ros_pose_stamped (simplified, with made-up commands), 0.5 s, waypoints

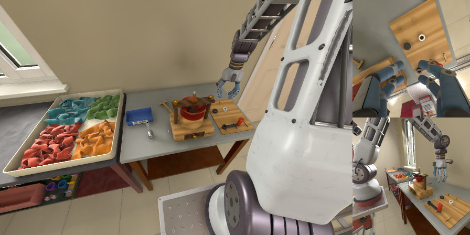R 776 -200 190, 0 0 -100, -43 -90 0, 30, tips 18 -23 146, 18 23 147, -18 23 146, -18 -23 146. Camera 303 174 583, 67 -14 -73, -21 -98 0
pose: {position: {x: 0.7757, y: -0.2000, z: 0.1898}, orientation: {x: 0.975, y: -0.221, z: 0.002, w: 0.002}}
gripper: {position: 0.0300}
thumb: {thumb_x: 0.0184, thumb_y: -0.0229, thumb_z: 0.1464}
index: {index_x: 0.0184, index_y: 0.0230, index_z: 0.1467}
middle: {middle_x: -0.0184, middle_y: 0.0233, middle_z: 0.1464}
ring: {ring_x: -0.0184, ring_y: -0.0232, ring_z: 0.1465}

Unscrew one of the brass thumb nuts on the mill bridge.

pose: {position: {x: 0.7404, y: -0.1132, z: 0.2529}, orientation: {x: 0.795, y: -0.607, z: -0.002, w: 0.000}}
gripper: {position: 0.0297}
thumb: {thumb_x: 0.0184, thumb_y: -0.0228, thumb_z: 0.1465}
index: {index_x: 0.0184, index_y: 0.0228, index_z: 0.1467}
middle: {middle_x: -0.0184, middle_y: 0.0231, middle_z: 0.1465}
ring: {ring_x: -0.0184, ring_y: -0.0229, ring_z: 0.1465}
